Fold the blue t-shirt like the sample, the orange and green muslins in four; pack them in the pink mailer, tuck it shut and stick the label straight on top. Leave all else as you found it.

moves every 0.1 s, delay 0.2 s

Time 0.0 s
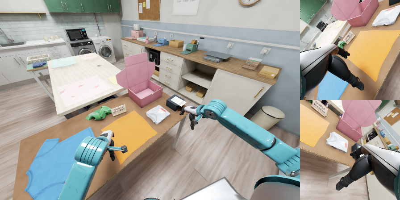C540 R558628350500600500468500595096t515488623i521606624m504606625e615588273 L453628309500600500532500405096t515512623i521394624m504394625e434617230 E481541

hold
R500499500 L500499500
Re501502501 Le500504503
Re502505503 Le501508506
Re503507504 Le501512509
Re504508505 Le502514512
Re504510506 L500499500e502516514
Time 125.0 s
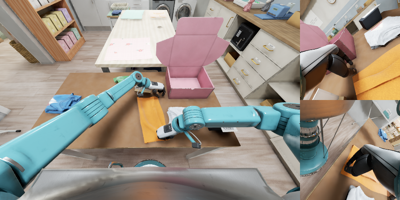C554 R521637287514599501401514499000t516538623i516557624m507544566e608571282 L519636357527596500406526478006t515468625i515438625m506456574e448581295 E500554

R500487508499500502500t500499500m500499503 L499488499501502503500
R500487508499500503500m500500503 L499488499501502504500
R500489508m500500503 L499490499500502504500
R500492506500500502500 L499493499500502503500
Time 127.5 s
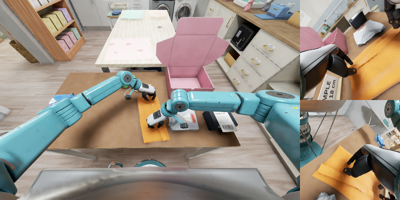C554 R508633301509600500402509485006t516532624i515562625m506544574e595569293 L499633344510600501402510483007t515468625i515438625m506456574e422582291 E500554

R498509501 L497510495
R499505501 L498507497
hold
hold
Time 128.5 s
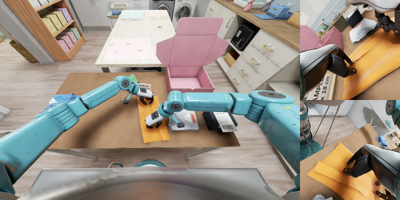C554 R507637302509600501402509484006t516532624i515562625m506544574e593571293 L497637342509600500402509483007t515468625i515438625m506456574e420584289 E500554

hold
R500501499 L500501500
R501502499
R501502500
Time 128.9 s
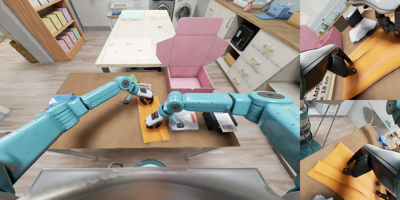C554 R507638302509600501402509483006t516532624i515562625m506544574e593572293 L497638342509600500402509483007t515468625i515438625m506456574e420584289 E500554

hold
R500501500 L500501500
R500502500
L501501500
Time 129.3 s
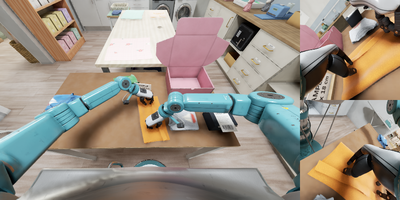C554 R507639302509600501402509483006t516532624i515562625m506544574e593572293 L497638342509600500402509483007t515468625i515438625m506456574e420585289 E500554

hold
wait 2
L500501500
R500501500 L500503500
R500502500 L500503500
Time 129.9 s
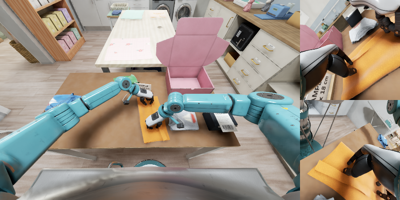C554 R507639302509600501402509483006t516532624i515562625m506544574e593572293 L497639342509600500402509483007t515468625i515438625m506456574e421585289 E500554

R500502500
R500502500
hold
L500501500
hold
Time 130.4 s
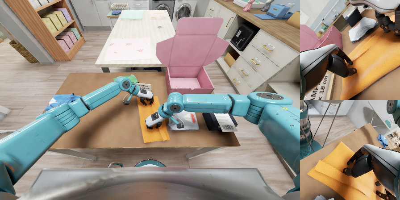C554 R507640302509600501402509484006t516532624i516561625m506544574e593572293 L497639342509600500402509483007t515468625i515438625m506456574e421585289 E500554

Ri500502501
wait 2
Rt500494500i499509501 L501500500t501506499i500495500
Rt500488500i499516501 L502500501t501513499i500489500
R500501500t500484500i499524500 L503501501t501521499i500484500
Rt500482500i500531499 L503500501t500526498i499482500
Rt500485500i501530497 L502500501t500526498i500485500
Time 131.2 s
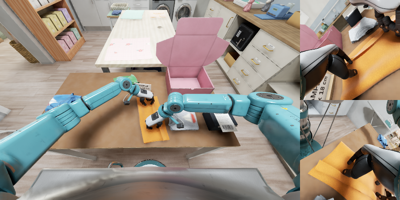C554 R506639302509600501402509484025t515519625i515575626m506543574e593572293 L498639342509600500402509483027t516482624i515425625m506456574e422585289 E500554

R500502499i501524497 L502501501t500520498i500491500
R500501499i501514497
R499501499i500505499 L502501500t500504500
Ri500498500 L503501500t500499500
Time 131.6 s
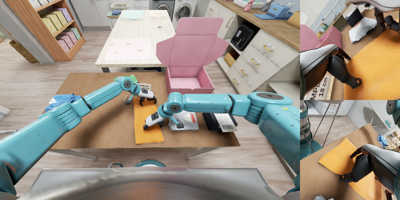C554 R506639302509600501402509484050t515508625i516601623m506543574e593572293 L499639342509600500402509483054t516504622i515414625m506456574e423585290 E500554

Ri500494502 L503500500t500496501
R500501501i500492502 L503500500t500493501
Ri500490502 L503501501t500492501
R500502500i499489502 L503501501t500491500
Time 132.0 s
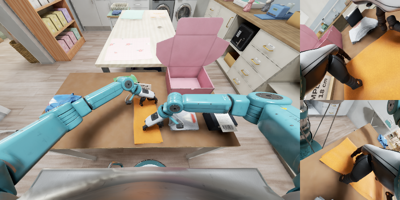C554 R506639302509600501402509483049t515507625i516598624m506543574e593572293 L500639342509600500402508483051t515501623i515414625m506456574e423585290 E500554

Ri500489502 L503501501t500492500
Ri500489501 L503501500t500496501i500502500
R501502501t500504500 L503501500t500498501i499500500
Rt500511499i501487500m500500497 Li500499500
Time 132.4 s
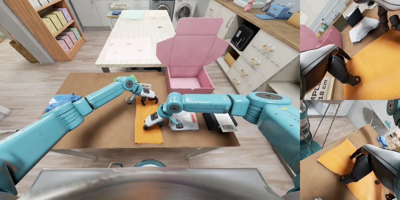C554 R506639302508600501402508483044t515507625i515588625m506543574e593572293 L502639342509600500402508483044t515494623i515415625m506456574e425585290 E500554

R501502500t500517499i501483500 L501501501t500497501i500499500
Rt500512499i501487500m500500497
Rt500507499m500500497 Lt499497501
Rt500504500i500496500m500500497
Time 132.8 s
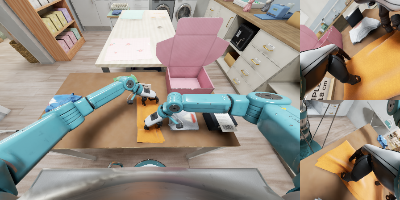C554 R506639302509600501402509483023t515521624i516574625m506544571e592572293 L502639343508600500402508483044t515494624i515414625m506456574e425585291 E500554

R501501501t500502500m500500497 Lt499497500
Ri500498500m500500497
hold
Rm500500501 Lt500498500
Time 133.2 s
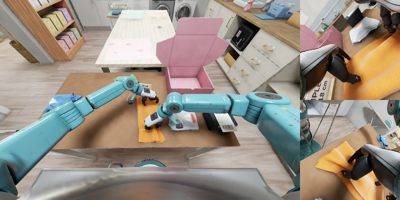C554 R506639302509600501402509483018t515524624i516571625m506544568e592572293 L502639343508600500402508483042t515492625i515414625m506456574e425585291 E500554

hold
R501500500m500500503 L500500500t500497500i500503500
R501496500t500499501i499500500m500500503 L500497500t500492500i500509500
R502491500t500498501i499501500m500500504 L499492500t500489500i500512500
R504487501t500497500m500500502 L499487500501500499500t500490500i500512500
R505484502499500501500t500498500i500501500m500500502 L499485500t500491500i500512500
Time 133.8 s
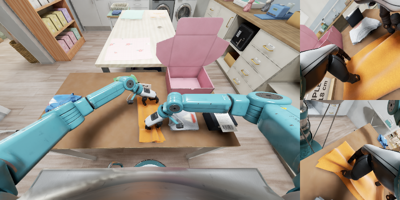C554 R506638302510600501402510484019t515524624i515571625m506543570e593571293 L502638342509600500402508483035t515487624i515419625m506456574e424584291 E500554

R507483504499501501500i500501500m500500502 L497485500t500491500i500505500
R509483506500502501500 L495485501t500496500i500505500
R510483509500502501500 L493486501500501499500t500497500i500503500
R510484513500502502500 L490487501
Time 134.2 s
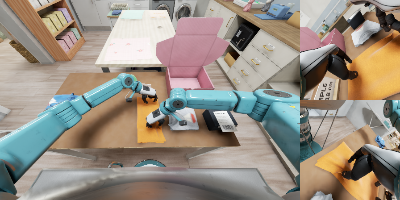C554 R509631303508600500401508485022t515521624i515573625m506543573e597568293 L501631343509600501402509483017t515475625i515431626m506457574e422583291 E500554

R510486517500502503500 L488488501500502500500t501493498i501509498m500500498
R511487520500503504500 L485489502t500497499i500503499m499500500
R513488523500503504500 L484490502500502500500t500499500i500499500m500500501
R513489527500504504500 L481491503500502500500
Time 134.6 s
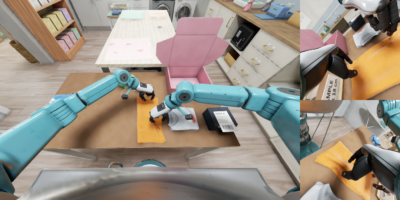C554 R513624310504600500401504488022t515521624i515573625m506543574e601565292 L496626343510600501402510485009t516471623i516438624m506457573e417581291 E500554

R513491530500504505500 L479493503500503500500
R513493531500504506500 L477495503500503500500
R513496531500504506500 L478496503500503500500
R512497528500504505500 L480498502500502500500
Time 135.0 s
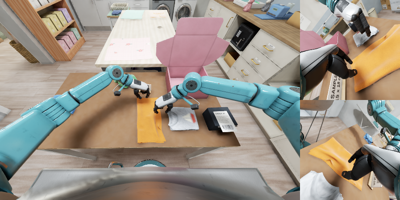C554 R519620322497600500400497494022t515521624i515573625m506543574e604564290 L487623344510599501401510489013t515473624i516434625m507457575e412579290 E500554

R510499522500503504500 L484499502500502500500
R507500516500502503500e500499501 L488500502
R503500508
L499500500
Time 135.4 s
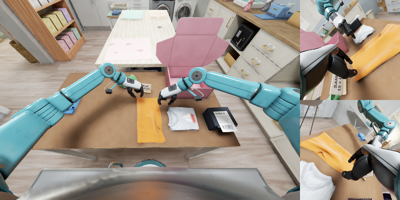C554 R523620332490600499401490498022t515521624i515573625m506543574e605564289 L480622345510599501401510492013t515473624i516434625m507457575e409578289 E500554

hold
hold
hold
B495500500
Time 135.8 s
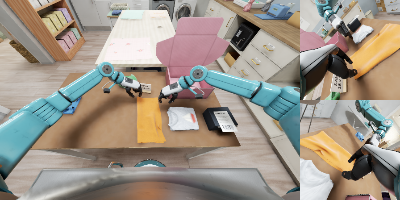C554 R523619332490599500401490498022t515521624i515573625m506543574e605564290 L480622345510599501401510492013t515473624i516434625m507457575e409578289 E500554

B482501501
B466501502
B455501503
B453501503
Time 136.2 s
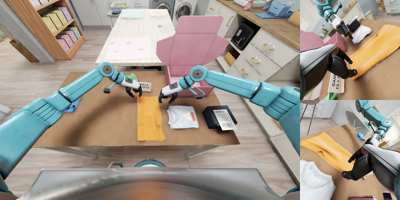C554 R523620332490600499401490498022t515521624i515573625m506543574e605564289 L480622345510599500401510492013t515473624i516434625m507456575e409578288 E500554

B460501502
B474501501
B490501500
hold
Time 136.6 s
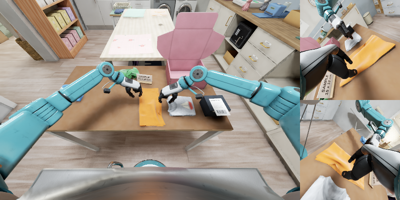C554 R523619333490600500401490498022t515521624i515573625m506543574e605564291 L480622345510599501401510492013t515473624i516434625m507456575e409578290 E500554

hold
hold
R500499499 L500499499
hold
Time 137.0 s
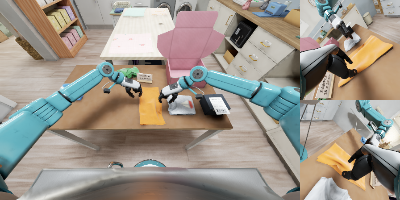C554 R523619332490600500401490498022t515521624i515573625m506543574e605564290 L480622345510599501401510492013t515473624i516434625m507456575e409578289 E500554

hold
hold
R500500500 L500500500
R499500503500502500500t500505500i500496500 L500500502500498500500t500498500i500501500
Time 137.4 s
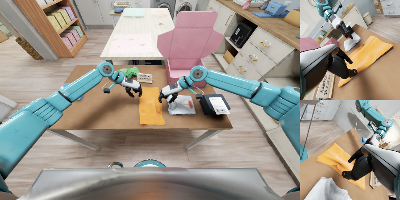C554 R523619332490600500401490498022t515521624i515573625m506543574e604564290 L480622345510599501401510492013t515473624i516434625m507456575e409578289 E500554

R499500507500505499500 L500500505500496501500t501493499i501506499m500500498
R498500511499509498500i500496500 L501500508499493502500t500499500i500501500m500500499
R497501514499512498500t500504500i500495500 L502500511499490502500t500493498i500507498m500500498
R496501517499514498500t500503500 L502501513499488502500t499502501i499498501m500500501
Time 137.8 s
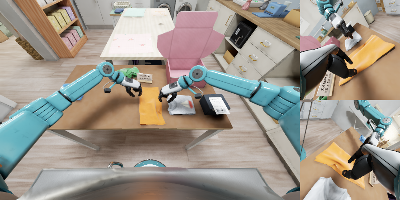C554 R522619335491600500401492505016t515525624i515569625m506543574e604563291 L480622347509600501401509486007t516469624i516437625m507456573e409577290 E500554

R496501519499515498500t500499500i500499500 L501502514499487502500
R496502521499516498500t500505499i500495499 L501502515499486502500
R496504521500516498500t500501500i500498500 L502502515499485502500t500501500i500499500
R495504520500516498500t500504499i500496499 L503502515500485502500
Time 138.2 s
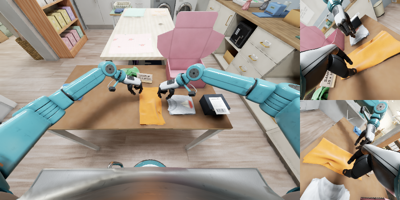C554 R521620343494600499404495527012t515527624i515566625m506543574e601562293 L480623353506600500406505468010t515471625i515436626m507457574e411577291 E500554

R496504520500516498500t500509498i501491498m500500498 L503503515500486502500
R495505520500516498500t500501500i500499500m500500501 L502504515500486502500
R495506520500516498500t500504499i500496499m500500499e488497508 L502505515500485502500
R496506521500516499500t500495502i499505502m500500502e487498508 L503505514500485501500
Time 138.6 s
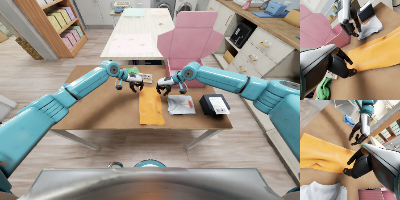C554 R519622351497600500413498549002t515534623i516559624m506543573e596562296 L481624359503600500414502448009t515470624i515436625m507456574e415577293 E500554

R496506521501516499500t500496501i499504501 L503505514500486501500
R495508520500516499500 L503506514500486501500
R495509519500515499500 L502507515500485501500
R495509520500515499500 L503507515500485501500
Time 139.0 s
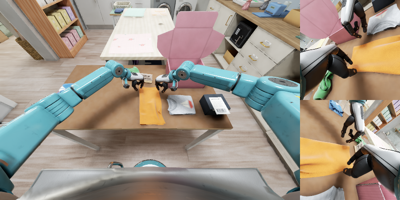C554 R517625360499600500426499568009t515530624i515564625m506543574e590562299 L482626365501600500427501431009t515470624i515436625m507456574e419577294 E500554

R495509520501515499500 L503507514501486501500
R495510520501515499500 L503508514501486501500
R495511519501515500500 L503510513500486500500
R496514518501514500500 L503513513500487500500
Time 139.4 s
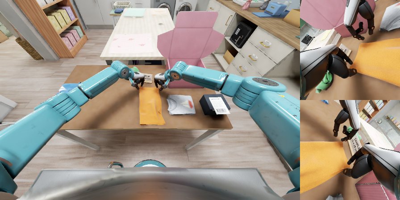C554 R515629368500600500443500582009t515530624i515564625m506543575e581564301 L483629371500600500444500417009t515470624i515436625m507456574e425578295 E500554

R496517515500512500500 L503516511501488500500
R497516511500509500500 L502515507501491500500
R498511508501506500500 L501511505500494500500
R499506504
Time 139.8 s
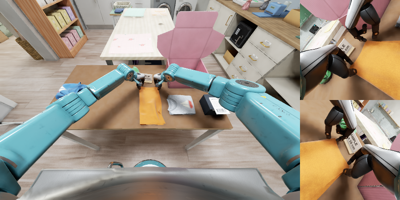C554 R513635375500600499458500591009t515530624i515564625m506543575e572568302 L485635376500600500459500409009t515470624i515436625m507456574e432579296 E500554

L501501501
hold
hold
hold
R500502500 L500502500500499500500
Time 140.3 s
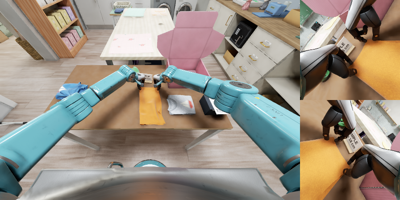C554 R513637376500600500460500592009t515530624i515564625m506543575e570569302 L485637377500600500461500408009t515470624i515436625m507456574e433579296 E500554

R499504499 L500504500
R498505499 L500505500
R499504499 L499505500
R500503500 L500504500
R500503500 L500503500
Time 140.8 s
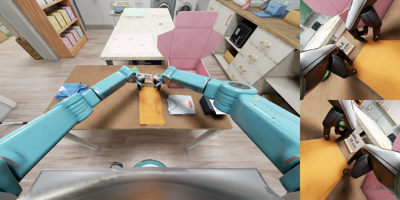C554 R513638376500600500460500592009t515530624i515564625m506543575e569569302 L485638377500600500462500408009t515470624i515436625m507456574e434580296 E500554

R500504500 L500503500
R500504500 L500503500
R500504500 L500503500
L500503500
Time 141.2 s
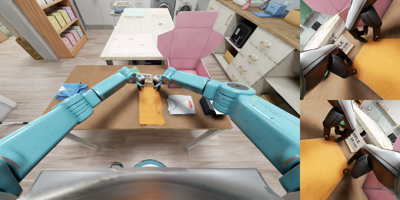C554 R513639376500600501460499592009t515529624i515564625m506543575e569570302 L485639377500600500462500408009t515470624i515436625m507456574e434580296 E500554

L500504500
hold
Ri500501500
Li499499500
Lt501500500
Rt500501501i500502501
hold
R501504499t500502500i500499500 L500503499t501497500i500501500
R501504498t500507500i500495500 L499503498t500495500i500504500
R502504497i500494500 L498503497
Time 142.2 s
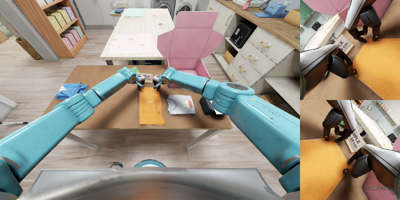C554 R513639376500600501460499592009t515530625i515564626m506543575e569570302 L485639377500600500462500408009t515470624i515436625m507456574e435580296 E500554

R502504496 L498504497t500495500i500504500
R503504497t501507500i501494500 L498504497t500496500i500504500
R502504497t500506500i501493500 L497504496t500496500i500505500
R502504497t500506499i501493499 L497504496t500496500
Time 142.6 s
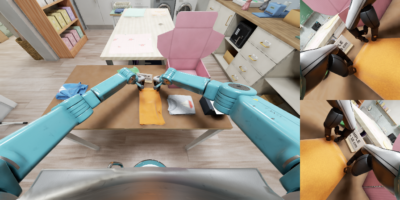C554 R513639375500600501460499592000t515536625i516559626m506543575e570570301 L485639376501600500461501408002t515465624i515439625m507456574e433581295 E500554

R502504497t500508499i501492498 Lt500496500i501506500
Rt500508499i501492498 Lt500496500i501506500
Ri501494499 Lt500495500i501506500
R501504500t501506498i501494498m500500499 Lt500495500i501507499
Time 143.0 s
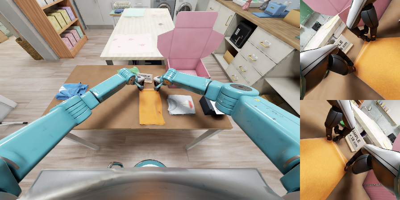C554 R513639374499600501460499592000t515541625i516554626m506543575e572570301 L484639375501600501462501408000t515460625i516444626m507456574e432581295 E500554

Rt501512495i502488495m500500497 L498504499t500494500i500503499
Rt502519493i503482493 Lt500493499
Rt502522493i503481492m500500497 Lt500495498i501508498
Ri503482492m500500497 Lt501489495i502515495m500500498
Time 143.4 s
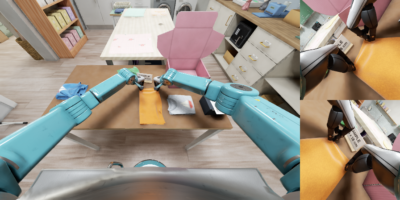C554 R513639374499600500460499592000t514541625i517550625m506543572e572570301 L484639375501600500461501408000t515458626i516444627m507456574e432581295 E500554

Rt503522492i502482492m500500497 Lt502483492i504522492m500500497
Rt503523492i502480491m500500497 Lt502481492i504522491m500500497
Rm500500497 Lt502480492m500500497
Rm500500497 Lm500500497
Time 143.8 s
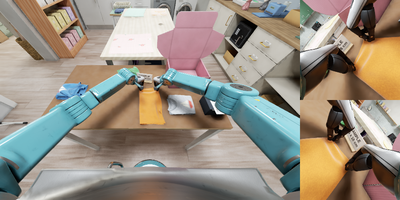C554 R513639374499600500460499592000t513543625i518551626m506543569e572570301 L484639375501600500462501408000t515460625i516447626m507456572e432581295 E500554

Rm500500497 Lm500500497
R502502500m500500497 L499503499m500500497
R502499500m500500497 L500500499m500500497
R501495501499501499500 L500495499m500500497
